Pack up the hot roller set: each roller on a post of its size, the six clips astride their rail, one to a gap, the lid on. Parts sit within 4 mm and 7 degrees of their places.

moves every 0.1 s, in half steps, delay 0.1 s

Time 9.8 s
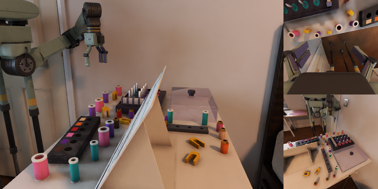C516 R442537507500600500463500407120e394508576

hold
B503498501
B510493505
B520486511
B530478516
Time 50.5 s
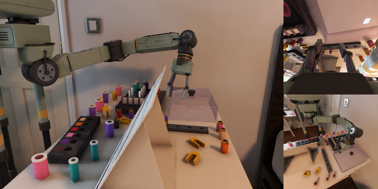C516 R538565470477592468591509459050e464521516

R524516398486506503500
R518516396485506505500e543520444
R515514394485506505500e533518446
R510514395486506503500e531522448
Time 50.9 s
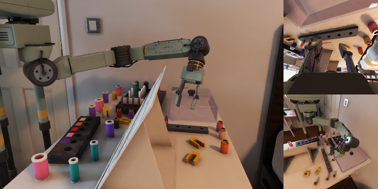C516 R543568447471587460588508454050e475526503

R504516394484506502500e530524449
R499514397483506504500e522524453
R495512391483504504500e523526451
R492512392485504505500e516524453
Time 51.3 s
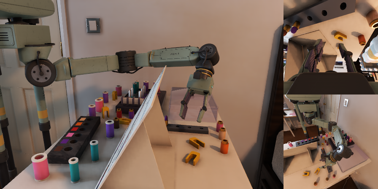C516 R543572423466581452586505449050e481531492

R491514396486506503500e517524451
R490514404486506503500e514524452
R492510415486504503500e510522457
R493508435489502502500e508516469
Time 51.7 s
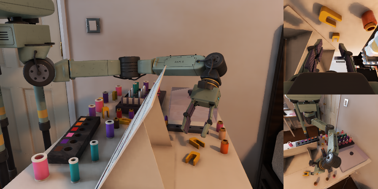C516 R541574401461574445583503445050e485536480

R495504457
R497504475496500500500
R501502487
hold
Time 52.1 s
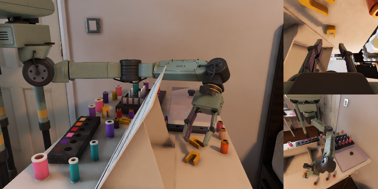C516 R540575393460571442583501444050e486538474

hold
hold
hold
R499510502
R499522502500498500500
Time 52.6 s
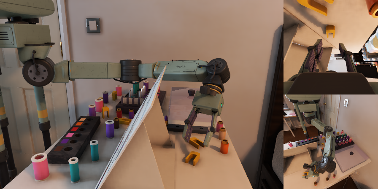C516 R540576392461571441583500444050e486539474

R500536500
R500544500500498500500
R500536500
R500522500500500500472
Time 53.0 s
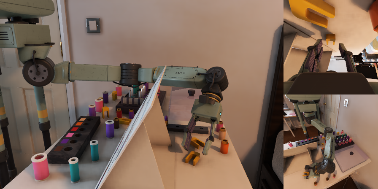C516 R540584393461571441584500446050e486543475

R500508500
R500502500
hold
R500500500
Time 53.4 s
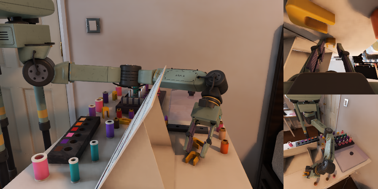C516 R540586393461571441584500445033e486544475

hold
hold
hold
R500500500500500500490
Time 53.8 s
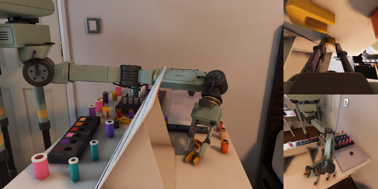C516 R540586393461571441584500445029e486544475

hold
hold
R500484500
R500466500499500497500
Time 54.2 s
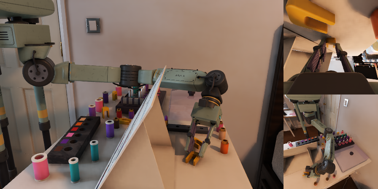C516 R540585393461571441584500445028e486544475

R500440504501502492500e499466513
R500420511501504485500e498448523
R498416523502508477500e493444534
R498426533503512469500e485454546
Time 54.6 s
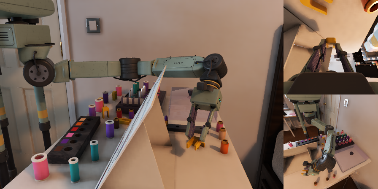C516 R540571394466574442582494444028e486537478

R498428544503514465500e482452553
R496432550505514465500e477452553
R496434554505514465500e472454556
R496442556507514466500
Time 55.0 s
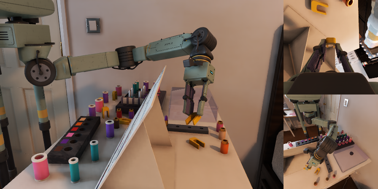C516 R539555404482583447572475435028e482526489

R495444562508514467500
R494448566508516467500
R492458572510516468500
R489472575512516468500e453478561
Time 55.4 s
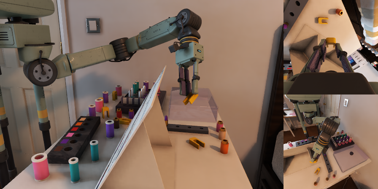C516 R538545416497588452558463427028e475519501

R483488577512516468500e446486567
R478500579512516468500e441500572
R475510578511516470500e436510572
R470514578513516471500
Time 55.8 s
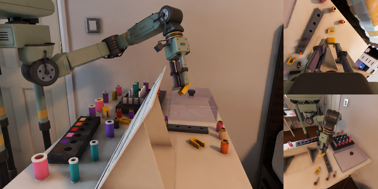C516 R534542436517590461535457417028e463516516

R467516575516514470500
R466518573516514470500
R463522574518516470500e420524557
R464520572519516473500e419522550
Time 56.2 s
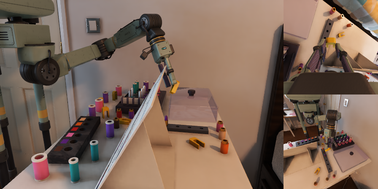C516 R527545453535588468515461409028e447520531

R463522569519514473500e416528545
R462522571520514471500e409534542
R462522571519514473500e405536536
R461522573521514474500
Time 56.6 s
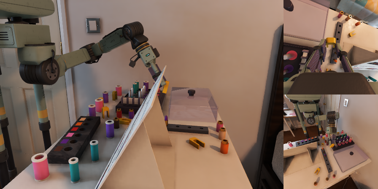C516 R518550468551583476497474404028e428527541

R463522569523512474500
R466520566522512476500
R469518559519510479500e412538507
R476514546515506482500
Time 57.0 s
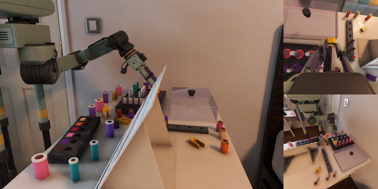C516 R510555484564575483484491402028e406537547

R484510530511504489500
R491506518507502494500
hold
R499500502
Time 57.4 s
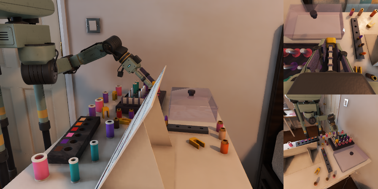C516 R507556489570570486481500402028e394543547

hold
hold
hold
R498510499500502500500
R497522501
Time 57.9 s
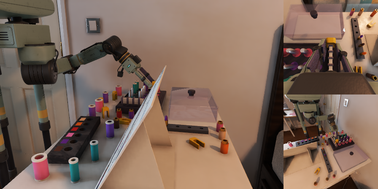C516 R507557490570570487481500402028e394543547

R497538501
R498550499502502501500
R500552500e489524496
R500544500
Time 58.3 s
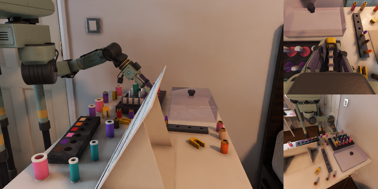C516 R507566490569571486479501402028e392548546

R498530499
R498518499500498500513
R500508500
hold
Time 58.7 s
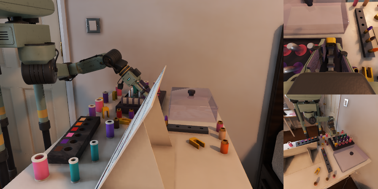C516 R507572490570570486480501402032e391552545

R500502500
hold
hold
hold
R500482500
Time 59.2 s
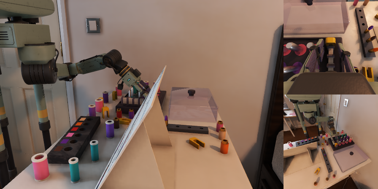C516 R507572490570571487480501402041e391552545

R500466500
R500452500
R502444501e512460507
R500454500
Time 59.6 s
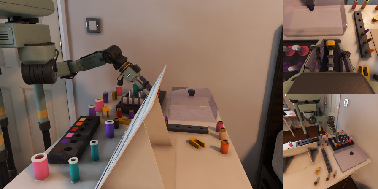C516 R507565490570571487480501402041e392549546

R500472500
R500486500
hold
hold
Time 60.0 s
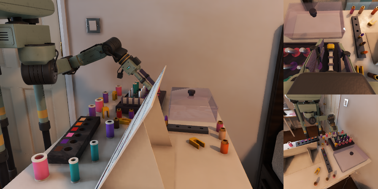C516 R507558490569571487480501402041e394544547

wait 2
B499501500
B491503500
B478506500
B464510500
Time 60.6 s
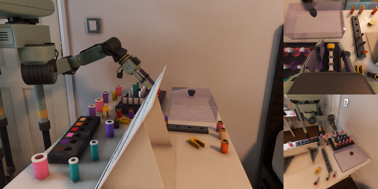C516 R506559490569571487480501402041e392544547

B454514500
B449516500
B447516499
B453514499
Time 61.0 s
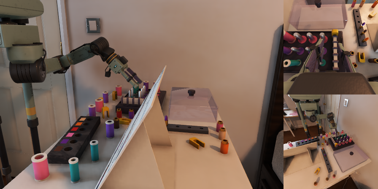C516 R488558499569571487480501402041e375544556

B463511500
B476507500
B490503500
hold
